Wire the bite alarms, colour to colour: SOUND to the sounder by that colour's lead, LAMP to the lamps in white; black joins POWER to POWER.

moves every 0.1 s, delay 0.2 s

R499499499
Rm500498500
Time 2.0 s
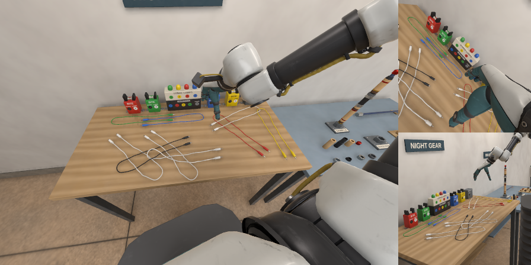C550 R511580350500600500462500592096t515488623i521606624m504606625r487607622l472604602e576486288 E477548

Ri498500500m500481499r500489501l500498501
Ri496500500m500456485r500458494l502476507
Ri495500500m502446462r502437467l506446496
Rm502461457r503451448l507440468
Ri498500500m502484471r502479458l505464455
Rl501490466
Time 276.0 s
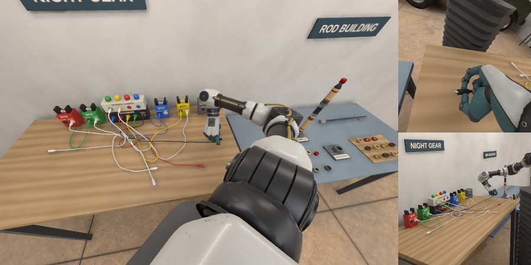C550 R526640354528596490468500405000t515536606i524555607m507545563r490543556l478542551e569578326 E449549

hold
R493490499500501500500
R486479499501502501500
R473464499501506502500
R464455499502511501500
R459451503503520499500
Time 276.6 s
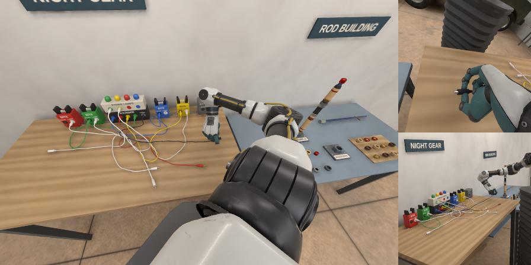C550 R524637354527596490467500406000t515536606i524555608m507545563r490543556l478542551e568577326 E449549

R462454507504527495500t504511494
R467462510504533492500
R473472512504534490500
R478481513505535489500
R481485514505535489500
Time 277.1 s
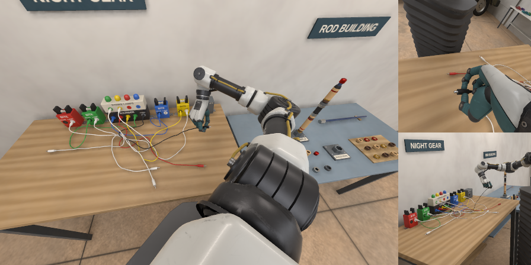C550 R507617356528595486438507422000t516536606i524555608m507545563r490543556l478542551e565572331 E449549

R483489513505534489500
R484491513505535489500
R485494514505535489500
R486496515505535490500
R487498515504535491500
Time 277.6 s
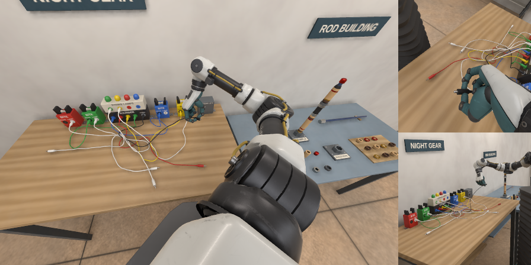C550 R498610362534591475409526469000t516536606i524555608m507545563r490543556l478542551e561574332 E449549

R488499514504536491500
R490500514505536492500
R491501514505536492500
R492503514505536493500
R492504513505536494500
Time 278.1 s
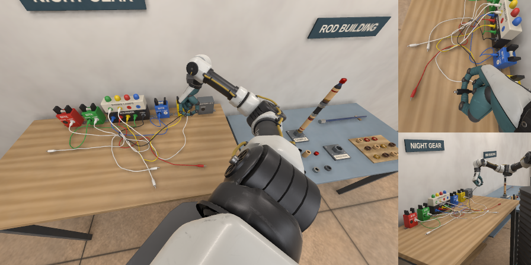C550 R492610369530588462412540525000t516536606i524555608m507545563r490543556l478542551e557579332 E449549

R494505513506536495500t504512494
R496505512506535496500
R498505512507535497500
R500505513507536497500
R502505513508536498500
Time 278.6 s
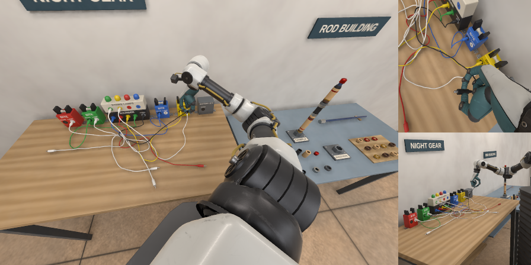C550 R489612376513589457446543572000t516536606i524555608m507545563r490543556l478542551e555584330 E449549

R504506512508536499500
R506506511509536500500
R508505511509535500500
R510505510509535501500
R511506510510535502500
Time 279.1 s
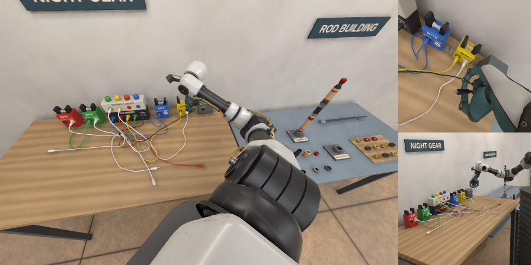C550 R489616383492594466498533594000t516536606i524555608m507545563r490543556l478542551e553590327 E449549

R512507509511535503500
R513508508511535503500t505512494i497489493
R515509507511535504500
R515512506511535504500
R516515506511535505500
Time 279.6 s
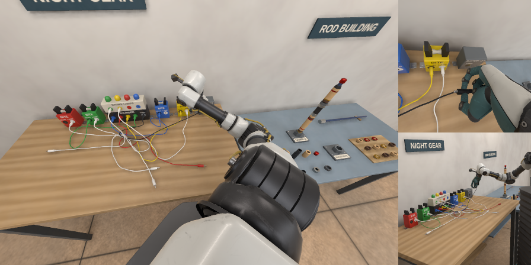C550 R494620389476597492550519584000t516536606i524555608m507545563r490543556l478542551e552597323 E449549

R516518506510535505500
R518523508510535505500
R518527510509534504500
R518533515506529502500
R517536518504522500500
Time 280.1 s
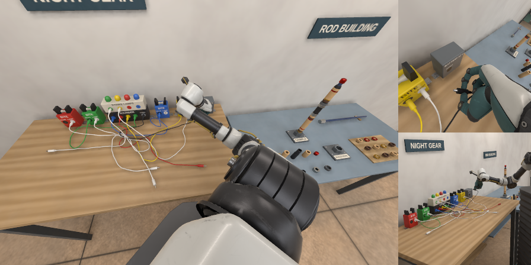C550 R502628394473593524588514546000t518535606i524555608m507545563r490543556l478542551e547606317 E449549

R514531517501513499500
R510522513500507498500
R506510507
hold
hold
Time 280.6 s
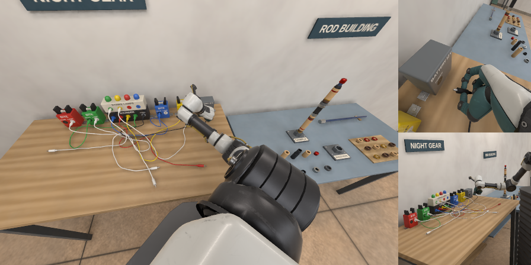C550 R510643402482591537598513516000t518535606i524555608m507545563r490543556l478542551e538611314 E449549

hold
hold
hold
R500503494501502498500
R500509490501504495500
R500516485501507492500
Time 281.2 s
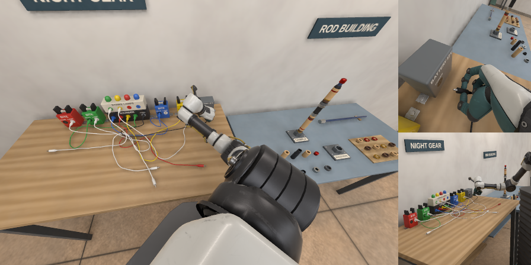C550 R511644403483591537598512515000t518535606i524555608m507545563r490543556l478542551e537611315 E449549

R499518484501508490500
R499518487501506492500
R499515492t502509495
R500507497t501503499i498496498
Rt500499500i500501500
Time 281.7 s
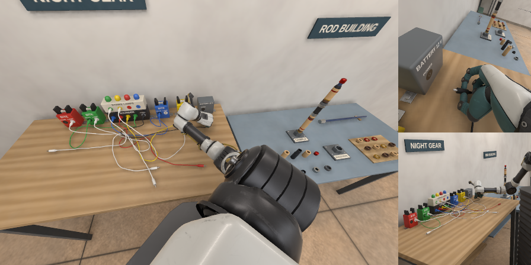C550 R511652398497592539600500506000t518535606i524555608m507545563r490543556l478542551e529616310 E449549

Rt500497500i501503500
Rt500495501i502504499
Rt500496501
Rt500498500i499504500m500499503r500499502l500499502
R500499499t499499500i497502501m500499505r500498504l501498502
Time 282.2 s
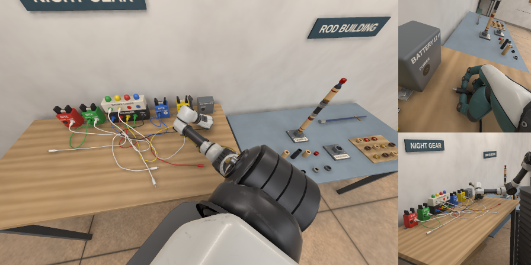C550 R511654397498592539600500506005t519532606i525559608m507545563r490543556l478542551e529617309 E449549

Rl501498502
R500499500500498500500t499500500l500500502
R500499501500495500500t499505500i497498500m500499507r500499507l500499506
Ri496495499
Ri497495499
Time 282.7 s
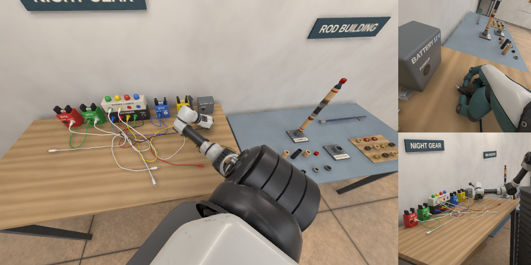C550 R511654397498592539600500506008t518530606i523562608m507544567r490541560l479540554e529617309 E449549

Rt500499500i499499500
Rt500503498i500497498m500500499r500501499
Rt500508496i501493495m500500497r500500497l501500497
Rt501511495i502490494
Rt501508496i502492496m500500497r500500497
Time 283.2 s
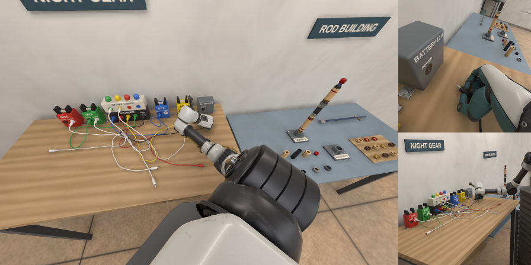C550 R511654398496592539599500510003t518533606i519559608m507543573r490540566l478539559e530617309 E449549

Rt501505499i501495499m500500497r500500497l501501498
Rt501503499i500496499m500500497r500500497l501501498
R500498499m500500497r500500497l500500498
Rm500500497r500500497l500500498
R500492499t500504498m500500497l500500498
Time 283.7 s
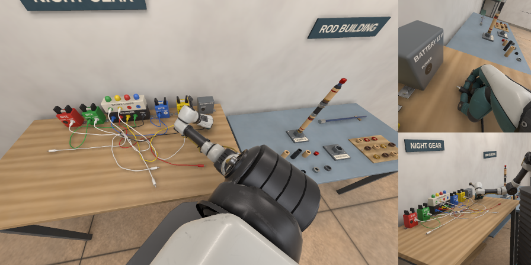C550 R511654398496592539600500510001t517535606i519558608m507543568r490540561l479540555e530617308 E449549

R500481500500499500500m500500497r500501498l500501498
R500471503500498502500m500501498
R501467506499497506500
R501475510498496509500m500501499r499501499l500501499
R500490513499496509500
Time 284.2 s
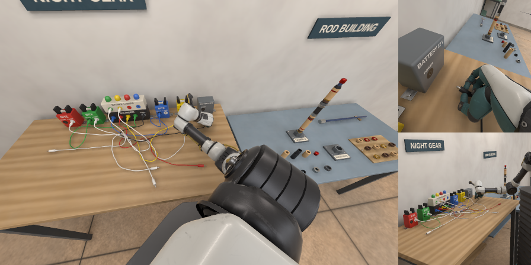C550 R511649398495592539599500511001t517535606i519558608m507544564r491541558l479541552e532616310 E449549

R499500512499498507500
R499502506m500501500r500501499
R499499501500500501500
hold
hold
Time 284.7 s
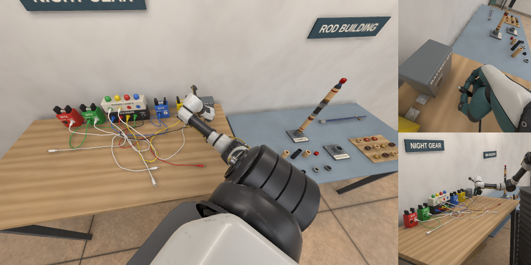C550 R511644403483591537598512515002t517535606i519558608m507545563r490542556l478542551e537611315 E449549

hold
hold
R499499503498497500500
R499499508496494500500
R498498512494491499500
R498498513493490499500
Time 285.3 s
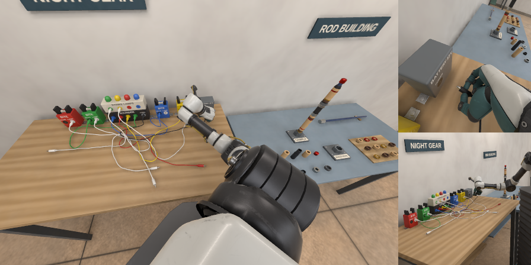C550 R511644403483592536598512516002t517535606i519558608m507545563r490542556l478542551e537611315 E449549

R497498515494492499500
R497498516
R497499513499498500500
R498498508
R499497505
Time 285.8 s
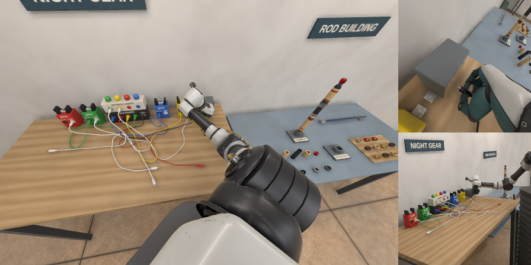C550 R509644410480595525595513527002t517535606i519558608m507545563r490542556l478542551e532607320 E449549

R499496505
hold
Rt501505498i501494497r500501500
Rt501506497i501493496
Rt501507497i501492496
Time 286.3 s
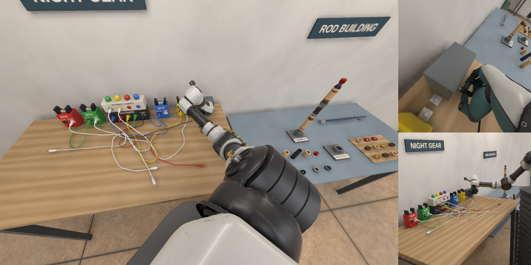C550 R509644414480595524595513528002t516535605i519558608m507545563r490542556l478542551e529606322 E449549

Rt502508496i502491495
R499498501500502500500t503514492i503486491
R498498501500505500500t504521487i504480486
R497497503499507500500i504480486
R496497505499507500500t505521488i504479486
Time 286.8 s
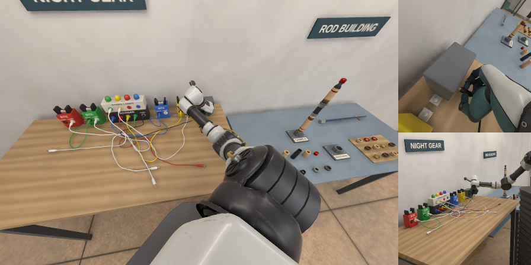C550 R509644414480595525595513527001t516535605i519557607m507545563r490543556l478542551e529606322 E449549

R496497507499506500500
R495497509499506500500
R494496509499505500500
R494496511
R494497511
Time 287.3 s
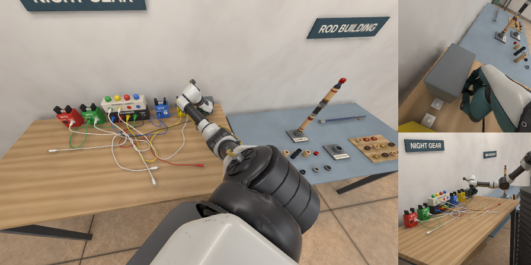C550 R509645415483595524598514516000t513537604i519557607m507545563r490543556l478542551e522604325 E449549

hold
hold
hold
R498497501
R500498495500500500500t507515492i503483489
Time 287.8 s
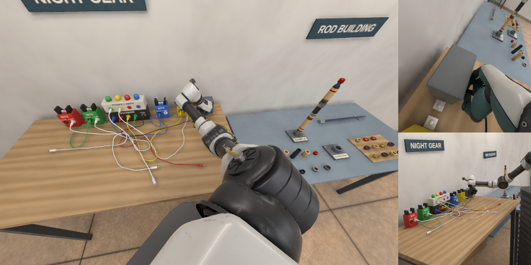C549 R508645417484596524598513513000t511538603i519557607m507545563r490543556l478542551e518602327 E449549

R500498494t502505498i501493497
R499498495t499499500i500501500
Rt498497500i499503500
R499498496t499496500i499504499
Rt503494502i499505499m500499505r500499502l500500503
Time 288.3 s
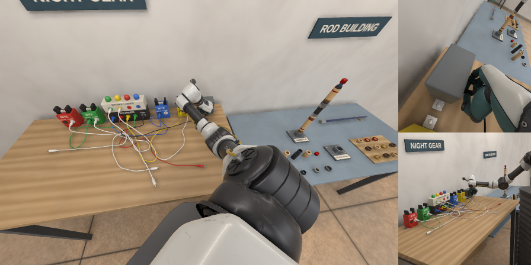C550 R509645414484596524598513512001t511537604i519559608m507545563r490543556l478542551e522603324 E449549

Rt505494502m500498507r500498506l500499503
Rt505498501i500502500m500498508r500499504l501498506
Rt503500501m499500506
Rr500500502l500500503
R501497498t502500500m500500502l500500502
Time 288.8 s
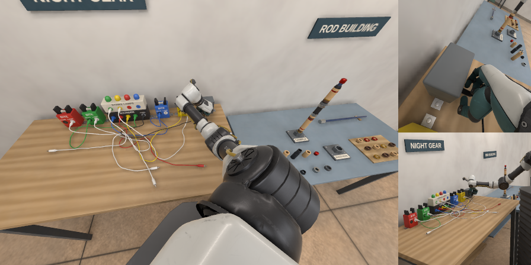C550 R509645414484596524598513513009t516530606i518564607m507543571r490541561l479540556e522604324 E449549

Rt501500500r500500502
Rm500500501r500500502
Rr500500502l500500501
hold
Rr500499501
R500498498503500500500r500499501
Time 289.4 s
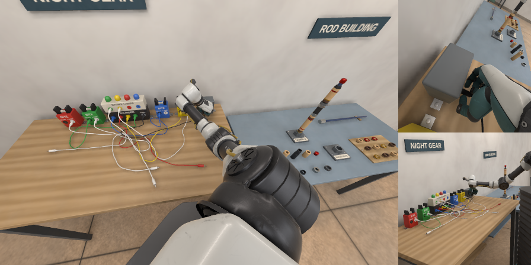C550 R509644414484596524598513513009t517530606i518564607m506543574r490541565l478540559e522604324 E449549

R500498496507499500500r500499501
R501498495509499501500
R502497494510499501500
R502496495508500501500
hold
hold
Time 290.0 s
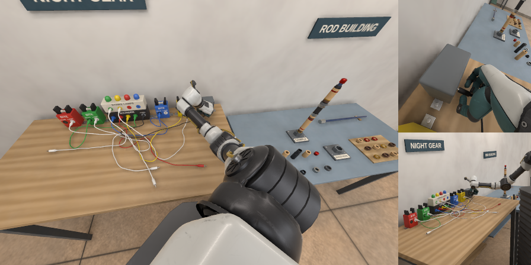C550 R509644413483593533598513515009t517530606i518564607m506543574r490540566l478540559e527607320 E449549

hold
Rt500505500i500496500
R500498499
Ri500495500
Rt500497500i500495500
hold
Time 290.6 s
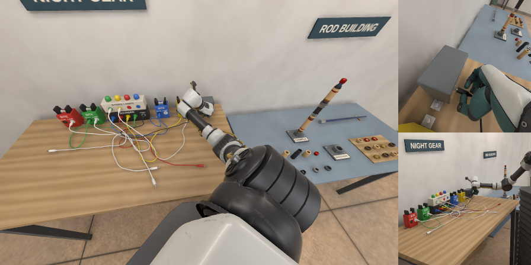C550 R510644413483591537598513515004t517533607i518562608m506543574r490540566l478540559e529608319 E449549

Ri500495500
Ri500495500
Ri500495500
Rt500501499i500499499
Rt501505498i501497497m500500499r500500499l501500499
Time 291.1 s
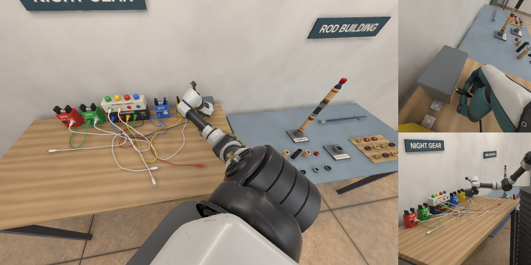C550 R510644413483591537598513515004t517531607i519555608m506543574r490540566l478540559e529608319 E449549

Rt501510496i501493495m500500497r500500497l501500497
Rt501512495i502490494
Rt501510494i502489493m500500497r500500497l500500497
Rt501512494i502487493m500500497r500500497
Rt501511494i501487492m500500497r500500497l500500498
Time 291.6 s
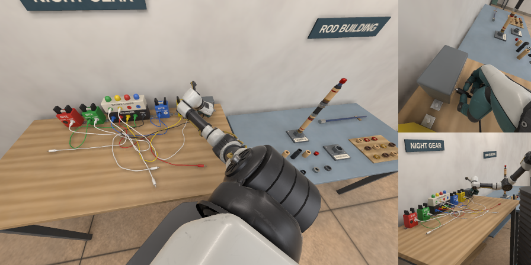C550 R509644413483591537598513515002t517533607i519555608m506544572r490540563l479540557e529608319 E449549

Rm500500497r500500497l500501498
hold
Rm500500497r500501498l500501498
hold
Rm500500497r499501498l500501498
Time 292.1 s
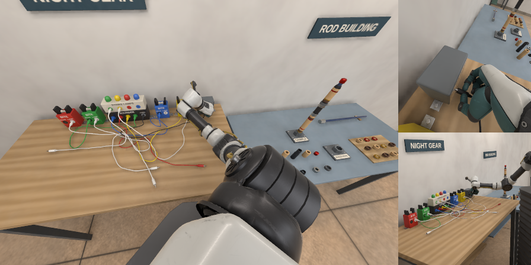C550 R510644413483591537598513515001t517534607i520556609m506544567r491540559l479540554e529608319 E449549

Rt501506497i500493496m500500499r500500499l500500499
Rt500501500i500499500m500500502r500499501l500500501
Rt500498500i500502500m500500502
Rt500496500i501505500r500500501
Rt500494501i500506500
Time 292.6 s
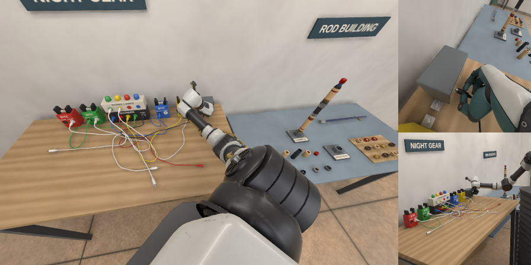C550 R509644413483591537598513515001t517533607i519556609m506544565r490540557l478541552e529608319 E449549

Rt500498500i499506500m500500502r500500502l500500501
Rt501502499i499503499m500500505r500500503l500500502
Ri499501499m500500506r500499503l501498505
R500499498503501499500m500500505r500500502
R500501498508503498500m500500503r500500502l500500502
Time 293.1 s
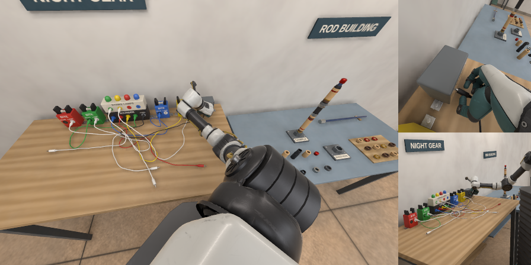C550 R509644413483591537598513515009t517529607i519563609m506543568r490540560l478541554e529608319 E449549

R499502497509504498500m500500502r500500502l500500502
R499501498506503498500r500500502
Rr500500502
R500498499501500500500
Rr500501501
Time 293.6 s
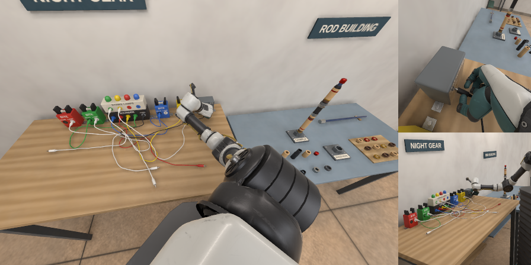C550 R509645413486588545599509512007t518531606i518563608m506543574r491539564l479539559e528610317 E449549

hold
Rt500505500i501495500
hold
Rt500499500i500495500
R501498499i500495500
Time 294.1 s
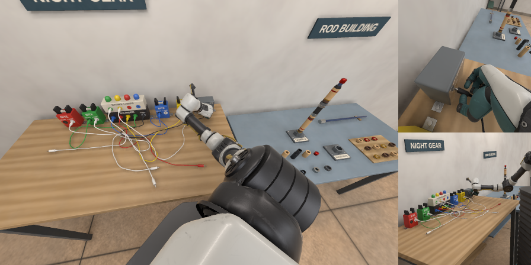C550 R509645413486588546599509513006t518532607i518562608m506543574r491540565l479539559e528610317 E449549

Rt500500499i500498499
Rt501507497i501495497m500500498r499500498l500500498
Rt501512494i502493494m500500497r499500497
Rt501512494i502491494m500500497l501500497
Rt501512495i501490495m500500497r500500497
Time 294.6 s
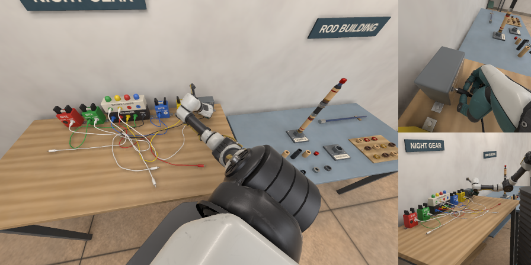C550 R510645413486588546599509513002t518533606i519556608m506543574r490540565l479539559e529610317 E449549

Rm500500497r500500497l501501498
Rm500500497l500500498
Ri502490494m500500497r500501497l500500498
hold
Rt501509495i502492495m500500498r500500498l500500499
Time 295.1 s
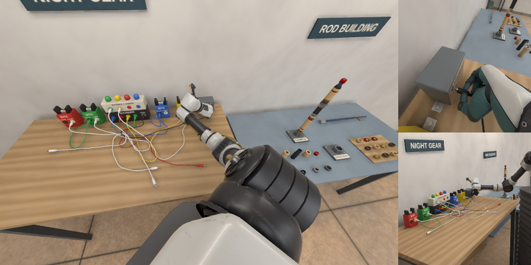C550 R510645413486588546599509513000t518535606i519556608m506543568r490540560l479540555e529610317 E449549

Rt500503499i500497499m500500501r500499501
Rt500499500i500501500l500500501
Rt500496501i499503500
Rt500496500i499504500
hold
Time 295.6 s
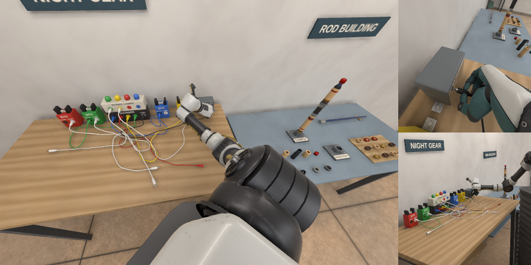C550 R510645413486588546599509513002t517533607i518557608m506543567r490540560l478540554e529610317 E449549

Ri500501500
Rt500502500i500502500m500500503r500500502l501500502
Rm500500505
R499499498m500500505r500500502l500500502
R499500498i500494500m500500504r500500505l500499504
R500500498
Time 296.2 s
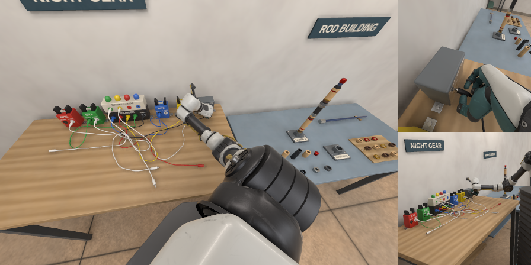C550 R510645413486588546599509513006t517531607i518562608m506543570r490540561l479540556e529610317 E449549

Ri501494500
Ri501496499
Rt500505498i501496497m500500499r500501499l501500499
Rt501509496i502492495m500500497r500500497l501500497
Rt501512494i502490493
